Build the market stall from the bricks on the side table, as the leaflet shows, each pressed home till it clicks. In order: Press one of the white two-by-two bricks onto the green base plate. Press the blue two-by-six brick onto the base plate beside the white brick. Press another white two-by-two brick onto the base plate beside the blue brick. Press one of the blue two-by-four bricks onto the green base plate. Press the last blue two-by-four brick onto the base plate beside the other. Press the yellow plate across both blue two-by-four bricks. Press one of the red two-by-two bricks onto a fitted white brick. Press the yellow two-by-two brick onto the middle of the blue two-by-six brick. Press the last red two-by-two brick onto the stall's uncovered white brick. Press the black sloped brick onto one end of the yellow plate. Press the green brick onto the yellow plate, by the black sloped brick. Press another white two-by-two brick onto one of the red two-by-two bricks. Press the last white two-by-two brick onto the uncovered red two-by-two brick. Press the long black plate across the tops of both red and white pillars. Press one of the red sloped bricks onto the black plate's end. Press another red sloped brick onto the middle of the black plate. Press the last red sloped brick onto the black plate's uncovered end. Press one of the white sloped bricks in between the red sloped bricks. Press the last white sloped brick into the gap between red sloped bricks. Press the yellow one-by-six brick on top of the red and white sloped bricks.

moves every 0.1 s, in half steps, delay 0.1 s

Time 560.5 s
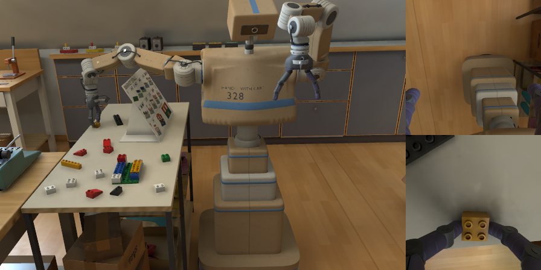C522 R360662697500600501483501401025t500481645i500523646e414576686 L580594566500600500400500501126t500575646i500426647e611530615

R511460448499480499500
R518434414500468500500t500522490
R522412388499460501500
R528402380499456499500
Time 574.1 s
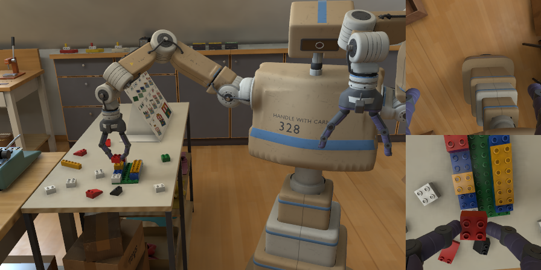C522 R419643553500600500599500488025t500479645i500521646e465551583 L589594455500600500407500536126t500575646i500426647e636529491

R495544485499476501500
R500538494499490501500
R501522501
R503504503
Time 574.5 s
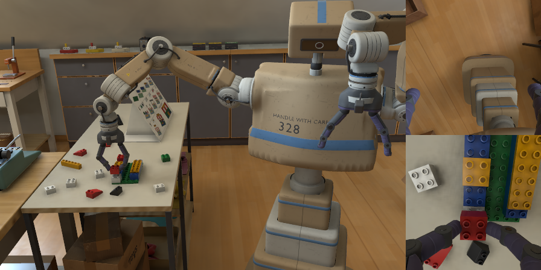C522 R417652551501600501600499504025t500479645i500521646e461555578 L589594456500600500407500536126t500575646i500426647e636529491

hold
hold
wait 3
R503496500
hold
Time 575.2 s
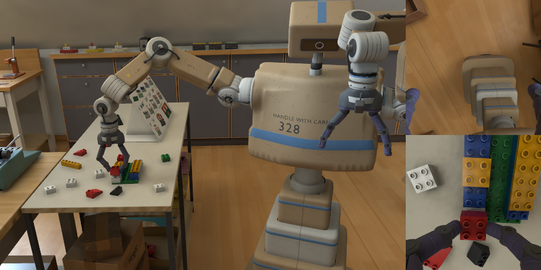C522 R417653551500600500600500503025t500479645i500521646e461556578 L589594455500600500407500536126t500575646i500426647e636529491

R504496501
R504496501
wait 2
R503502503
R503508503499502501500
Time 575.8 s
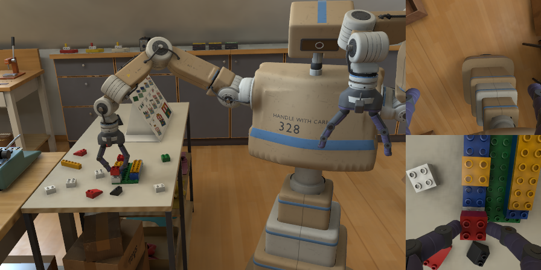C522 R417653550500600500600500503025t500479645i500521646e461556578 L589594455500600500407500536126t500575646i500426647e636529491

R504508501
R504506501
R504508501
R504510501
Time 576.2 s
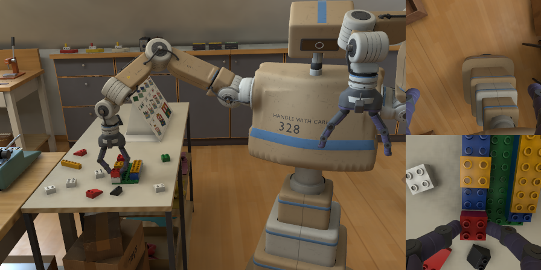C522 R417655550500600500600500502025t500479645i500520645e461557579 L589594455500600500407500536126t500575646i500426647e636529491

R506512503t500523490i500468486
R504514504
R506512503
R506508503
R504502501
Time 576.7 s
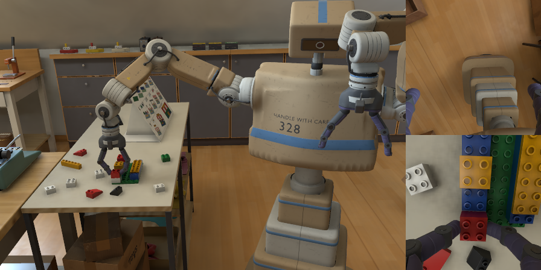C522 R417656550499600500600501502025t500479645i500520645e460558579 L589594456500600500407500536126t500575646i500426647e635529491

R503496503
hold
hold
R504496501t500517493i500475490
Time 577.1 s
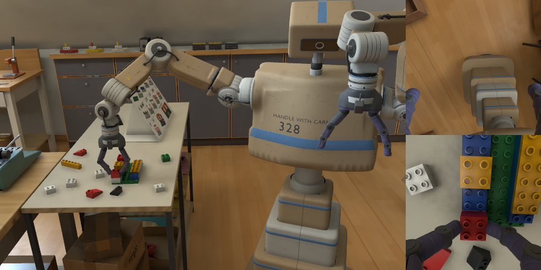C522 R417656551500600500600500502025t500479645i500521645e460558579 L589594455500600500407500536126t500575646i500426647e635529491

R504494501t500506498i500491498
Rt500499500i500501500
R503490500500496500500t500497500i500503500
R504476493500484500500t500496500i500505500
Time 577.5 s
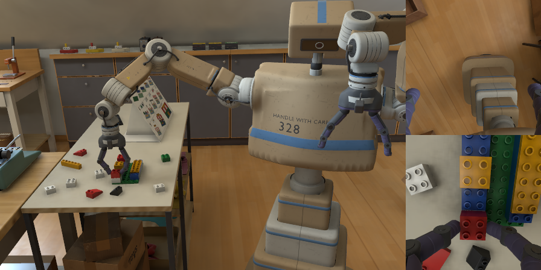C522 R417655551500600500600500503029t500477645i500522646e460558579 L589594455500600500407500536126t500575646i500426647e636529491

R506464481500466500500t500487500i500513500
R511462467500442500500
R513470458500422500500t500492500
R513482453500414500500
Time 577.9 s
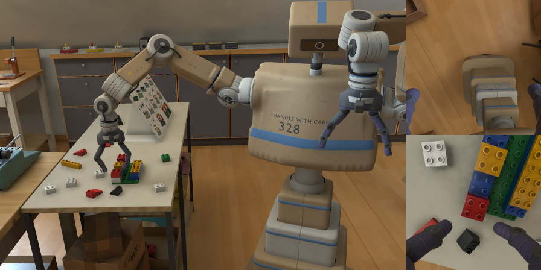C522 R418649545500600500594500535052t500465645i500533646e463553575 L589594455500600500407500536126t500575646i500426647e636529491

R513492453500414500500
R513498455500418500500
R512502460497424500500
R511514470497442500500
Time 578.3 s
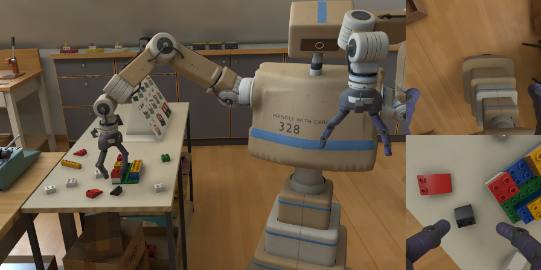C522 R421648535500600501554499584055t500464645i500535646e465550565 L589594455500600500407500536126t500575646i500426647e636529491

R508526483500464500500
R505526491500482500500
R503520497
R501510501
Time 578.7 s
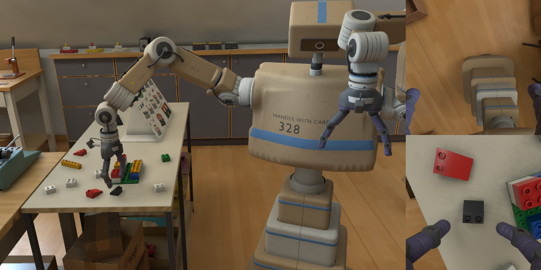C522 R422654531500600501532499595055t500464645i500535646e465552560 L589594455500600500407500536126t500575646i500426647e636529491

R503502503499500501500
hold
hold
hold
